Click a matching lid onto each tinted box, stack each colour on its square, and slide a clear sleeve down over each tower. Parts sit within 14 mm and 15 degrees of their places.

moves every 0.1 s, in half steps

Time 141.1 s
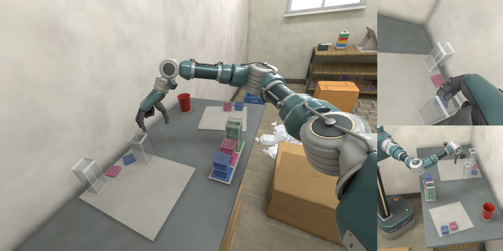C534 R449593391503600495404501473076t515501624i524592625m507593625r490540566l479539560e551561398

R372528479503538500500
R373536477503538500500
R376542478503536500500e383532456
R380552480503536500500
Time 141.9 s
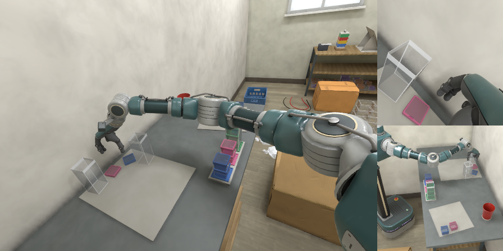C534 R400615383501600495402502520076t515501624i524592625m507593625r490540566l479539560e507575378

R450604492504516502500
R476590497504510502500
R493566500
R501534502
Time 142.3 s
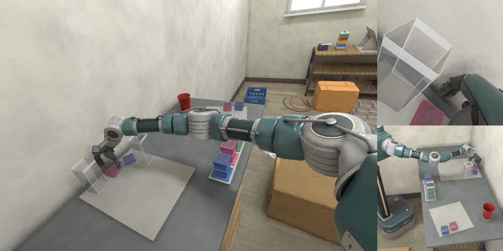C534 R393633381500600497404501528076t515501624i524592625m507593625r490540566l479539560e500582370

hold
hold
R503498498
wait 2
R506496498
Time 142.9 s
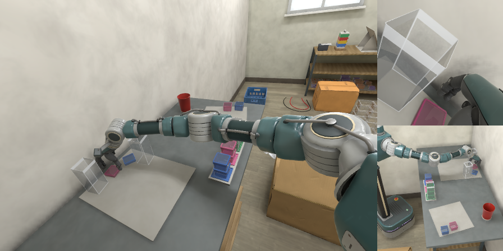C534 R393635382500600497404500528076t515501624i524592625m507593625r490540566l479539560e500583369

hold
hold
R503496498
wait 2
R503514498
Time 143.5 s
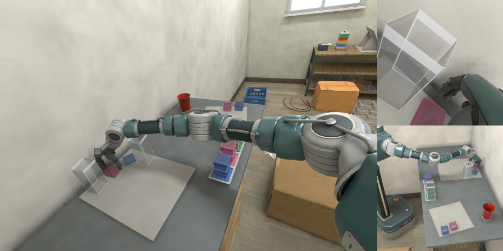C534 R393635382500600497404500528076t515501624i524592625m507593625r490540566l479539560e500582370

R503528498
R503530498
R503516498
R503506498
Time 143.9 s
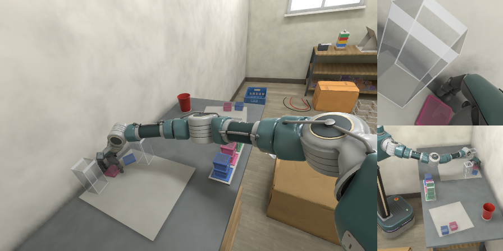C534 R393640382500600497404501528076t515501624i524592625m507593625r490540566l479539560e500585369

R503500498
R503498498
hold
Rt500504500i500497500m500497500
Rt500506500i500495500m500495500
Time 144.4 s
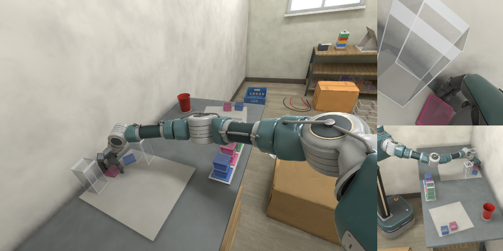C534 R393640381500600497404500528073t515503624i524591625m507591625r490540566l479539560e500585368

hold
Rt500506500i500495500m500495500
Rt500505500i500495500m500495500
Rt500505500i500495500m500495500
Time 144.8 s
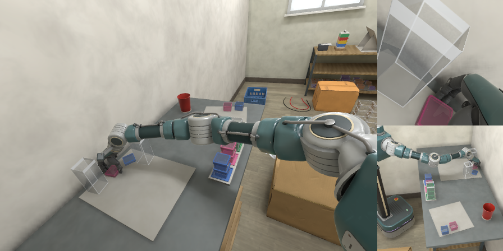C534 R393640382500600497404500528060t515510624i524584625m507585625r490540566l479539560e500585369

Rt500505500i500495500m500495500
Rt500504500i500495500m500495500
Rt500504500i500495500m500495500
Rt501500500i500499500m500499500
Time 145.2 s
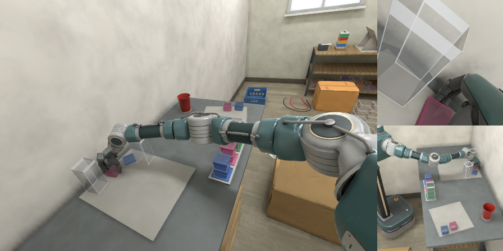C534 R393640382500600497404500528053t515512624i524580626m507580626r490540566l479539560e500585369

Rt501517498i499493499m499493498r500500498l500501498
Rt503535492i498485498m499485496r500500497l501500497
R503492498t504546485i498478495m499479493
R503468498t504544486r500500497l501500497e497482502
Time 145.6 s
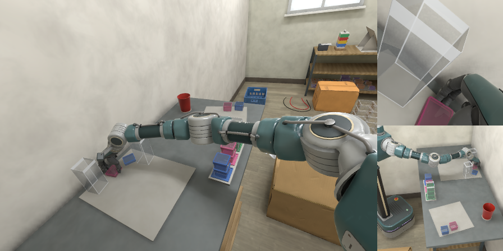C534 R393640381500600497404500528049t515515624i524580625m506580625r490540564l479539557e500585369

R503436498t504545485i498475495m500476493r500500497
R507400500l500500498
R511380502t504545484r500500497l500500498
R530374518499508498500
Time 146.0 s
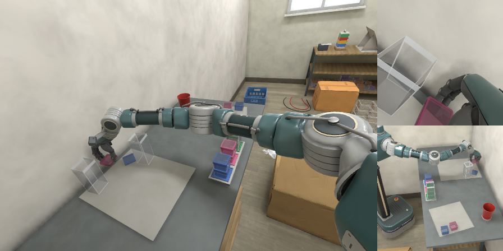C534 R394619382499600497404500528049t515515625i524578625m507579625r490540560l479539554e501577372

R553384533497514500500m499478493r500501497l500501498
R579406556497522500500
R598428568497526500500
R607450574496530498500r500501498l500501498e582474560
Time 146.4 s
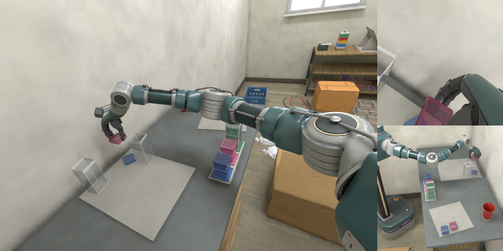C534 R410602395499600496410501544049t515515624i524579626m507579625r490541558l479540553e513571383

R611464576496532498500
R613476579496532498500
R613484579496532498500r499501499l500501499
R614492581496534498500
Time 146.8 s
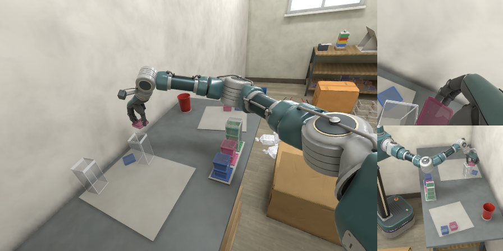C534 R433597411499600493423503563049t515515624i524579626m507579625r490542556l478541551e532567393

R614496581497534500500
R616500580497532500500
R616502580497532500500
R614506581497532500500
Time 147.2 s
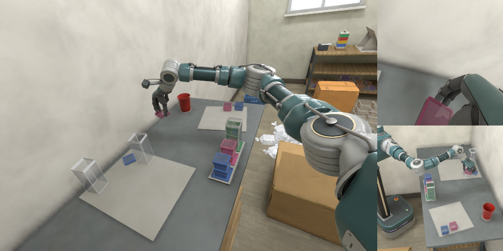C534 R456598429497600492440505580049t515515624i524579626m507579625r489542556l478542551e553561398

R614510581497532500500
R613514579497532500500e572476498
R616516580497534500500
R614518581497534500500
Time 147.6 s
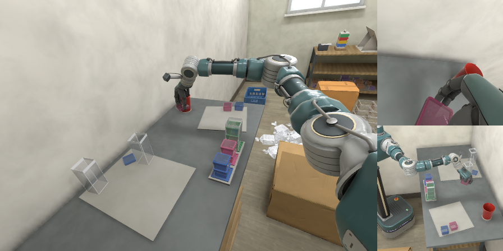C534 R479601446495599491460506591049t515515624i524579626m507579625r489542556l478542551e569555397

R614518581497532500500
R612520577498532501500
R612524577498532501500
R612526577498532501500
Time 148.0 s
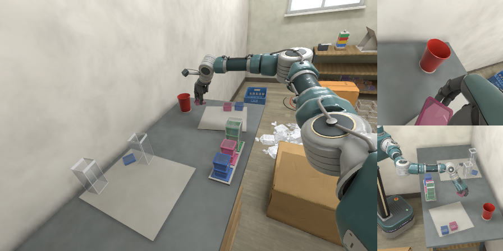C534 R502606463492599490482508598049t515515624i524579626m507579625r489542556l478542551e580551395

R612528577498532501500
R611530576498532501500
R609532577498532501500
R609536577498532501500
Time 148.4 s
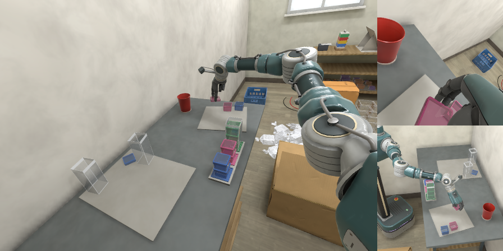C534 R524612479489599491504510599049t515515624i524579626m507579625r489542556l478542551e584551394

R607540574498532501500
R602544570498530501500
R592546564500528500500
R568544547500520500500t503545483r500501500
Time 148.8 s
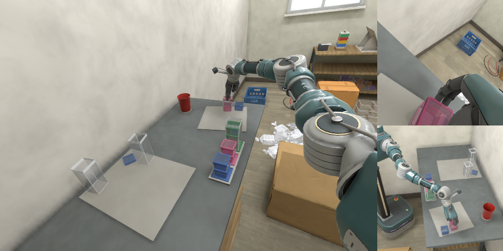C534 R544622494486599492524511596049t515515624i524579626m507579625r489542556l478542551e579557396

R543536529502514499500
R517520510
R504506499502502499500
hold
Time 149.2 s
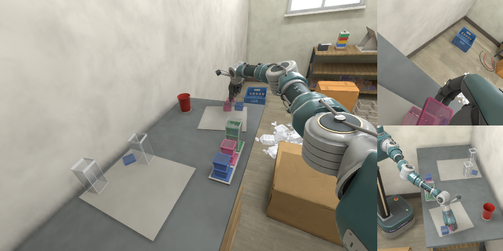C534 R548625498486599493528510595049t513515624i524579626m507579625r490543556l478542551e574562397

hold
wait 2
R499498491
R495496489
hold
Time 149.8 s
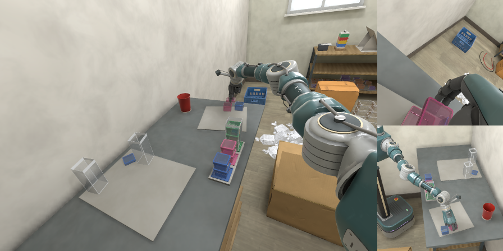C534 R548625497486599493528510595049t513515624i524579626m507579625r490543556l478542551e575561397

Rt506545484
hold
hold
R489510488501504502500
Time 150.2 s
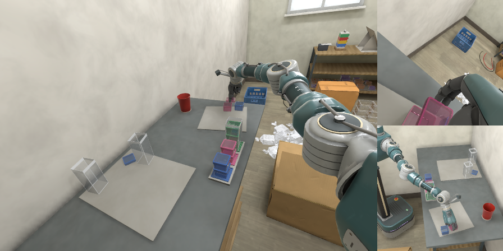C534 R547625497486599493528510595049t514515624i524579626m507579625r490543556l478542551e575561397

R478522483502508503500
R476522483502508503500
R480516485
R484508484
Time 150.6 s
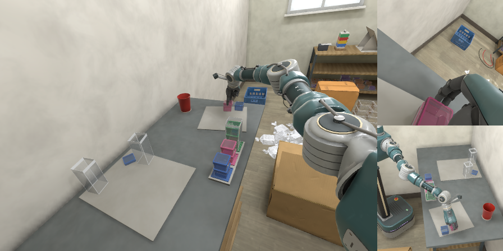C534 R543630495484599495532510594049t514515624i524579626m507579625r490543556l478542551e575561397

R485502486500500497500
R491504491506500488500
R493512493510498480500
R497520492510498480500
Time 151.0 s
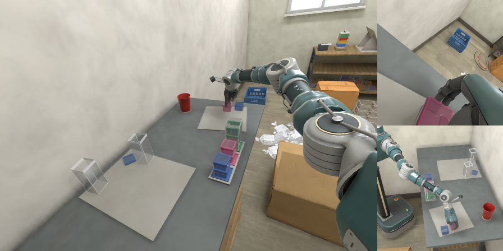C534 R542632494491600499532504595049t514515624i524579626m507579625r490543556l478542551e574559397

R497522492506500488500
R498522494
R499528496
R499526496499500498500
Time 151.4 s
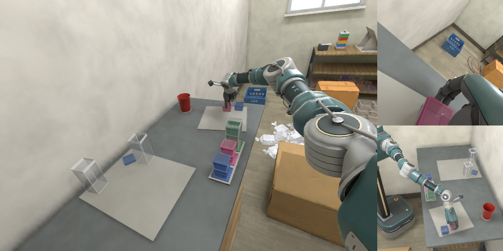C534 R542633494496600503532499595049t515515624i524579625m507579625r490543556l478542551e572560398

hold
hold
R497502495
R497478492497498500500
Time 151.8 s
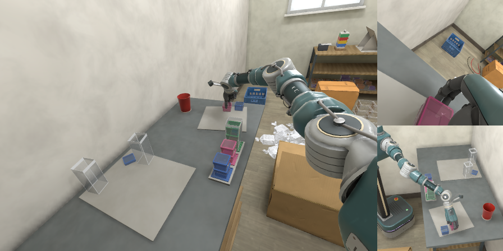C534 R542633494496600503532499595049t515515624i524579625m507579625r490543556l478542551e572560398

R497460485499492498500
R498440470500482500500
R493432449501466502500
R490434434501452502500e586472473
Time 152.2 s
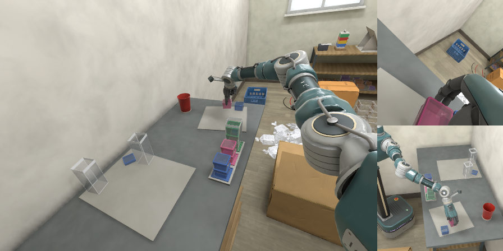C534 R541624489496600501520499598049t515515624i524579626m507579625r490543556l478542551e583553395

R485440424500444500500e586482468
R483446421498440501500e579490466
R482450420498438501500
R482454417498436501500
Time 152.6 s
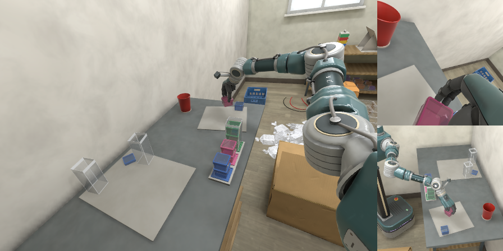C534 R538613474496600499479500598049t515515624i524579626m507579625r490543556l478542551e600549387

R482458417498436501500
R481460418498436501500
R480462416498436501500
R480464416498436501500
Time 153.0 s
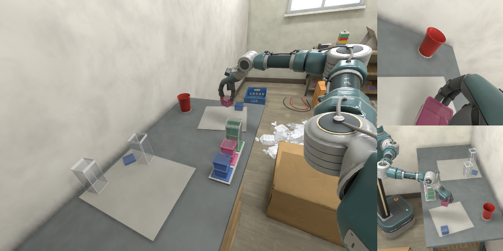C534 R535604457497600497439500579049t515515624i524579626m507579625r490543556l478542551e611551381

R480466416498436501500
R480468416498434501500
R478470415498434501500
R478472415498434501500
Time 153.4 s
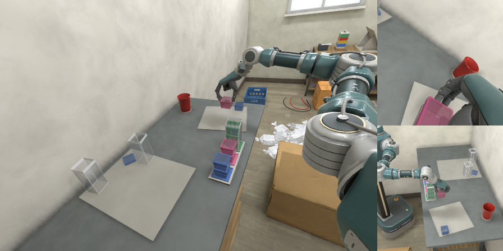C534 R531597440498600495411501545049t515515624i524579626m507579625r490543556l478542551e616556378

R478474415498434501500
R478478415498432501500
R478480415498432501500
R477482413498434501500
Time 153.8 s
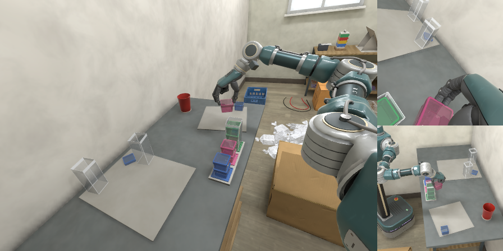C534 R528592423501600495400501500049t515515624i524579626m507579625r490543556l478542551e615561379

R477486413497434500500
R477490413497432500500
R477496413497432500500
R477504413498432501500
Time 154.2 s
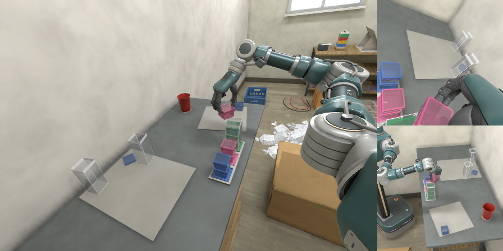C534 R525590406503600495411501455049t515515624i524579626m507579625r490543556l478542551e611563382

R480514414498434501500
R480528416500436500500
R483548424499444498500
R486564439499454498500
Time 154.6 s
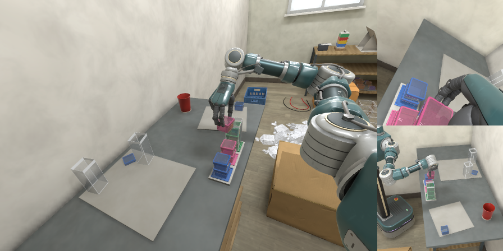C534 R521596389505600497439501421049t515515624i524579626m507579625r490543556l478542551e605566386

R492566461498472501500
R496554481498486501500
R499532491
hold
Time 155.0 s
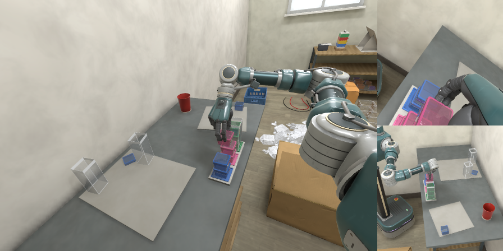C534 R520607384506600496451500413049t515515624i524579626m507579625r490543556l478542551e604568387

hold
hold
hold
R500500500
R500500503
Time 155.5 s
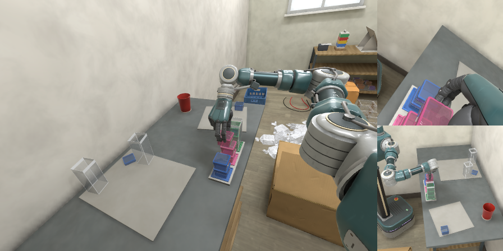C534 R520607384506600496450499413049t515515624i524579626m507579625r490543556l478542551e604568386

R500500503
hold
hold
R502500499
R510504503500498497500
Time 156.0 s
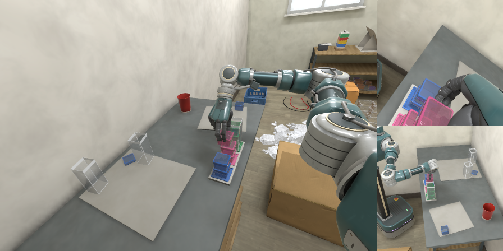C534 R521607385506600496451499413049t515515624i524579626m507579625r490543556l478542551e604568386

R517510507498496494500
R516514506
R511514502
R504512499
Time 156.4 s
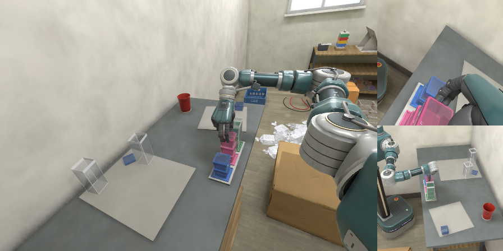C534 R524610386508600495452500412049t515515624i524579626m507579625r490543556l478542551e605568386

R502510499
R499506498
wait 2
Rt501524495i499488498m499488497
Rt500501500i500499500m500499500
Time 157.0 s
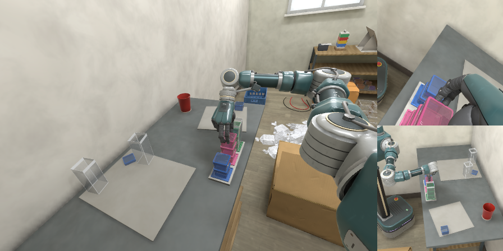C534 R524611386508600495452500412050t515514624i524579625m507579625r490543556l478542551e605568386

Rt500499500i500501500m500501500
Rt500499500i500502500m500502500
Rt500499500i500502500m500502500
Rt500499500i500503500m500502500
Rt500491500i500508500m500508500r500498503l500499503
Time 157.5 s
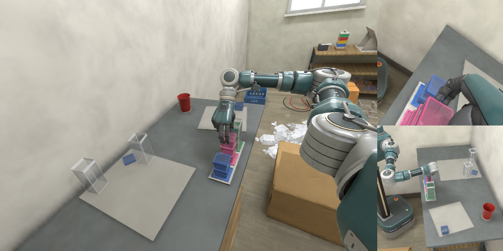C534 R524611386508600495452500412056t515511624i524582626m507582625r490543556l478542551e605568386

Ri500509500m500509500r500497504
Rt500494500i500505500m500506500r500498506l501498506
Rt500499500m500501500r500500504l501499503
R492488499502502499500t500501500i500499500r500500503
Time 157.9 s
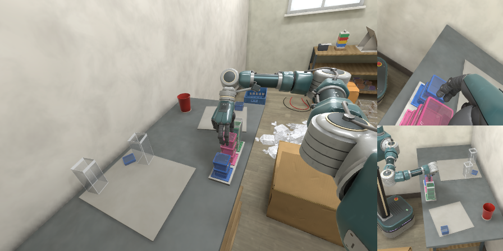C534 R524611386508600495452500412071t515504624i524589626m507590625r490540562l478540556e605568386

R480468500500508500500r500500502l500500502
R453454504501518502500r500500502
R420454508501532502500r500500502
R390462512501542502500r500500502l500500502e433492533
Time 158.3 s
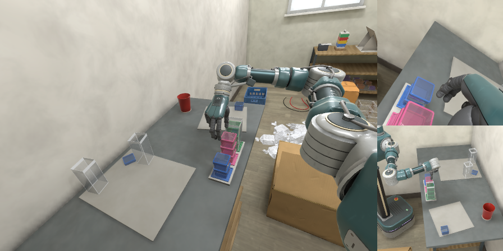C534 R515604388507600495441500419069t515505624i524589626m507589625r490540564l478540558e600566389

R376472512500548500500e430492533
R373480512501550502500l501500501e423490530
R373488512503552500500e423488526
R372492513504552502500l501499501
